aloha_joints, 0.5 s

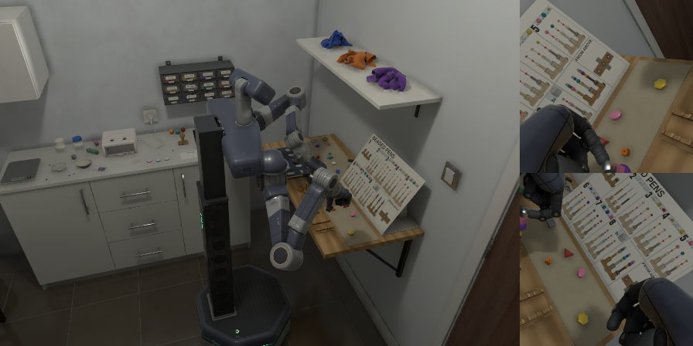R joints 92 62 -49 129 92 -101 -2, 320 -291 1066, 0 0 -100, 87 49 0, 13, tips 17 27 106, 18 66 108, 6 43 74, -10 40 66, -21 39 59. L joints 10 106 -95 120 63 -73 88, 345 -64 1014, 1 -1 -100, -86 50 -1, 1, tips 20 -35 106, 18 -57 108, 6 -44 63, -10 -42 56, -22 -41 51. Torso joints 582. Base. Camera -297 -1358 2062, 23 79 -57, 96 -28 0
[0.175, 1.850, -1.653, 2.094, 1.103, -1.277, 1.533, 0.01, 0.020, -0.035, 0.106, 0.018, -0.057, 0.108, 0.006, -0.044, 0.063, -0.010, -0.042, 0.056, -0.022, -0.041, 0.051, 1.602, 1.083, -0.856, 2.255, 1.604, -1.762, -0.031, 0.14, 0.017, 0.027, 0.106, 0.018, 0.066, 0.108, 0.006, 0.043, 0.074, -0.010, 0.040, 0.066, -0.021, 0.039, 0.059, 0.582, 0.000, 0.000, 0.000]

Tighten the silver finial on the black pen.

[0.279, 1.835, -1.641, 2.092, 1.149, -1.094, 1.240, 0.00, 0.019, -0.051, 0.096, 0.022, -0.041, 0.097, 0.006, -0.044, 0.063, -0.010, -0.044, 0.055, -0.022, -0.042, 0.051, 1.603, 1.084, -0.855, 2.255, 1.606, -1.763, -0.031, 0.14, 0.017, 0.027, 0.106, 0.018, 0.066, 0.108, 0.006, 0.044, 0.073, -0.010, 0.040, 0.066, -0.021, 0.039, 0.059, 0.582, 0.000, 0.000, 0.000]
